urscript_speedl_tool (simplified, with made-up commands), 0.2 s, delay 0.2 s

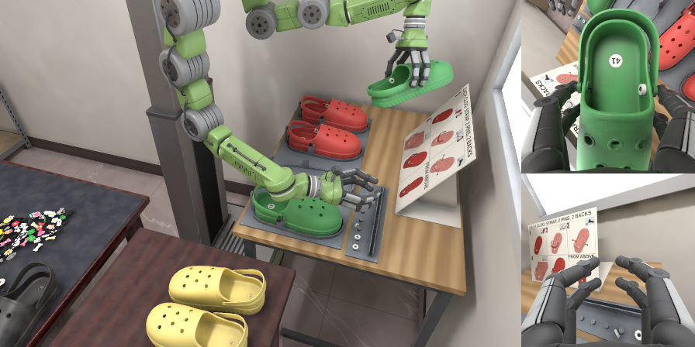R 282 730 752, 99 15 3, 0 19 -98, 22, tips 18 -19 146, 18 19 147, -18 19 146, -18 -19 146. L 433 572 1072, -6 91 -41, -33 37 87, 110, tips 19 74 143, 18 -51 151, -18 -42 148, -18 64 143. Base. Camera 898, -2 66 75, 100 3 0

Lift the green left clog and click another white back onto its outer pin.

right: speedl(in_tool([-0.181, 0.118, -0.042, 0.28, -0.29, -0.45]), a=5)
right: rq_move(212)
right: set_thumb([0.000, 0.000, 0.000])
right: set_index([0.000, 0.000, 0.000])
right: set_middle([0.000, 0.000, 0.000])
right: set_ring([0.000, 0.000, 0.000])
left: speedl(in_tool([-0.011, 0.098, 0.031, -1.07, -0.40, 0.40]), a=5)
left: rq_move(63)
left: set_thumb([0.000, 0.000, 0.000])
left: set_index([0.000, 0.000, 0.000])
left: set_middle([0.000, 0.000, 0.000])
left: set_ring([0.000, 0.000, 0.000])
set_base([0.000, 0.000, 0.00])
